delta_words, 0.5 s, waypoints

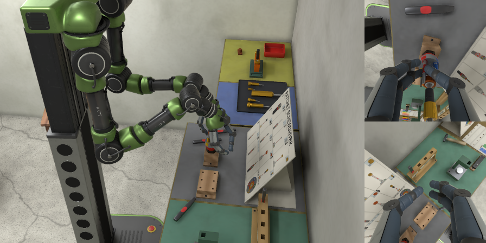R 148 1050 1158, 35 82 -46, -79 0 -61, 11, tips 0 -12 146, 12 17 146, -12 14 146. L 99 1219 1466, -1 98 -21, 100 1 -1, 3, tips 0 7 144, 12 -17 147, -12 -9 146. Base. Camera 2223, -1 62 78, 100 2 0

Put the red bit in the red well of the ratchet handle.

R right 0t500500500i500500500 L down 10 close 3t500495498i500500500m500506498 B500500500
